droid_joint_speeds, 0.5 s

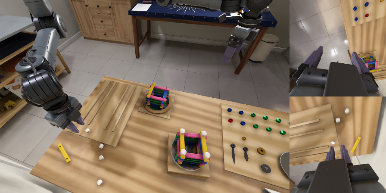R joints -9 -6 29 102 -23 -92 -33, 342 -373 108, 0 0 -100, 45 -89 0, 23. L joints 29 1 1 71 3 -100 -5, 594 270 220, 0 0 -100, 0 -100 0, 94. Torso joints 633. Base. Camera 705 -351 556, -48 44 -76, 70 71 -3

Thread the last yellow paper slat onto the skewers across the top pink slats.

[0.16, 0.14, 0.36, -0.52, 0.28, 0.31, 0.20, 0.75, 0.00, 0.00, 0.00, 0.00, 0.00, 0.00, 0.00, 0.00, 0.000, 0.000, 0.000, 0.000]
